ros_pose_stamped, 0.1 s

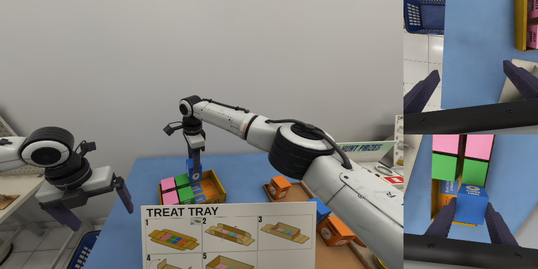R 569 34 963, 0 0 -100, 94 35 0, 54. L 362 286 962, 0 0 -100, 34 -94 0, 128. Base. Camera 159 0 1378, 84 0 -54, 0 -100 0
right_pose: {position: {x: 0.5685, y: 0.0337, z: 0.9626}, orientation: {x: 0.571, y: 0.821, z: 0.000, w: 0.002}}
right_gripper: {position: 0.0539}
left_pose: {position: {x: 0.3617, y: 0.2862, z: 0.9623}, orientation: {x: 0.985, y: 0.172, z: 0.000, w: 0.001}}
left_gripper: {position: 0.1277}
base: {forward: 0.0000, left: 0.0000, turn_left: 0.000}

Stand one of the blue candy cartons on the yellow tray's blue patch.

right_pose: {position: {x: 0.5701, y: 0.0298, z: 0.9503}, orientation: {x: 0.571, y: 0.821, z: 0.000, w: 0.002}}
right_gripper: {position: 0.0487}
left_pose: {position: {x: 0.3617, y: 0.2861, z: 0.9623}, orientation: {x: 0.985, y: 0.172, z: 0.001, w: 0.001}}
base: {forward: 0.0000, left: -0.0001, turn_left: -0.001}
